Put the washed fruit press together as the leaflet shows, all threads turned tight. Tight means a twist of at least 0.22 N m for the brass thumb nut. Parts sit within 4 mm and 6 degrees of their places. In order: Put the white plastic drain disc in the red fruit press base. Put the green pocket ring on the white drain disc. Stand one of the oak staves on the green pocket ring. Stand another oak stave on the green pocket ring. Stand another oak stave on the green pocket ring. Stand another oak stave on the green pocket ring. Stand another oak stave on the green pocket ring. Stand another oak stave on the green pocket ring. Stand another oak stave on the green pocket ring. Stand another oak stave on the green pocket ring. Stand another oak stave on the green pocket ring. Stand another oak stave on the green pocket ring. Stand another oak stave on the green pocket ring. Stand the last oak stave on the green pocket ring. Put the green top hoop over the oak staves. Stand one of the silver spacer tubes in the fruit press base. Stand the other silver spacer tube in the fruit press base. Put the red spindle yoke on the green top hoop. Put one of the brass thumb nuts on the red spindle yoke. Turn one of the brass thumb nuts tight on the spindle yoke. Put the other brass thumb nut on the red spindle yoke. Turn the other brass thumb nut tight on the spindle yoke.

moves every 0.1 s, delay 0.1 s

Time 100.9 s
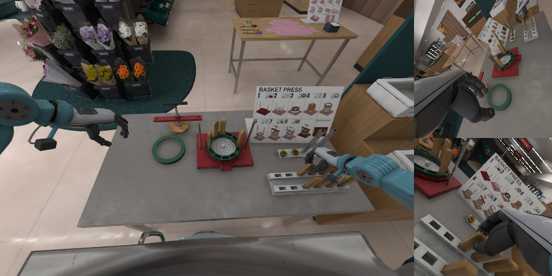C553 R608642324500600504494496600013t515533624i523561625m506560626e629567233 L427595324500600500433500426035t515478624i524428625m507428625e375571250 E497553

Rt500505500m500494500
Ri500495500m500494500
Rt500502499i500499500m500498499
R500499500t500507498i500498499m500496498
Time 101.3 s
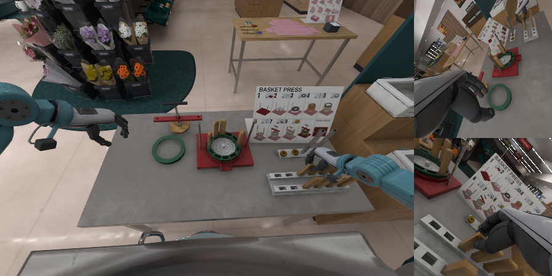C553 R608641324500600504494496600009t515534625i524558626m507557627e629567233 L427595324500600500433500426035t515478624i524428625m507428625e375571250 E497553

R500489500t501513495i499496498m499495496
R501478500t501517494i499494497m499493496
R500473500500499500500t501515495i499494498
R496474501500497501500i499493498m500492497
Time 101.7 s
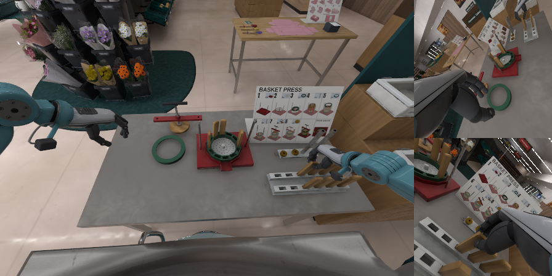C553 R608634324500600504494496600007t515536624i524558625m506557625e631561233 L427595324500600500433500426035t515478624i524428625m507428625e375571250 E497553

R485478505500491501500
R472482509500487500500
R461485512500485500500e501495522
R454487513500485500500e495515520
